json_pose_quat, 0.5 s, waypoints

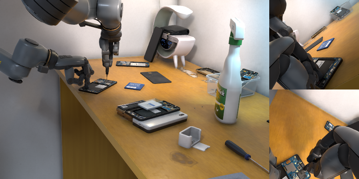R 553 -142 74, 0 -1 -100, 67 74 0, 0, tips 17 38 123, 24 53 124, 6 55 124, -14 43 56. L 465 -154 16, 46 -13 -88, -85 23 -48, 0, tips 23 -44 81, 23 -39 120, 6 -44 75, -13 -40 67. Base. Camera -174 -1048 377, 65 68 -32, 73 -68 4
{"right": {"position": [0.553, -0.142, 0.074], "rotation": [0.003, 0.359, 0.933, -0.002], "gripper": 0.000, "thumb": [0.017, 0.038, 0.123], "index": [0.024, 0.053, 0.124], "middle": [0.006, 0.055, 0.124], "ring": [-0.014, 0.043, 0.056]}, "left": {"position": [0.465, -0.154, 0.016], "rotation": [0.150, -0.589, 0.769, -0.199], "gripper": 0.000, "thumb": [0.023, -0.044, 0.081], "index": [0.023, -0.039, 0.120], "middle": [0.006, -0.044, 0.075], "ring": [-0.013, -0.040, 0.067]}, "base": [0.000, 0.000, 0.000]}

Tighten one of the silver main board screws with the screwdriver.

{"right": {"position": [0.551, -0.142, 0.074], "rotation": [0.001, -0.160, 0.987, -0.002], "thumb": [0.018, 0.061, 0.113], "index": [0.024, 0.046, 0.122], "middle": [0.006, 0.039, 0.115], "ring": [-0.013, 0.042, 0.056]}, "left": {"position": [0.465, -0.152, 0.010], "rotation": [0.148, -0.588, 0.772, -0.192], "thumb": [0.024, -0.043, 0.081], "index": [0.023, -0.036, 0.118], "middle": [0.006, -0.044, 0.076]}}
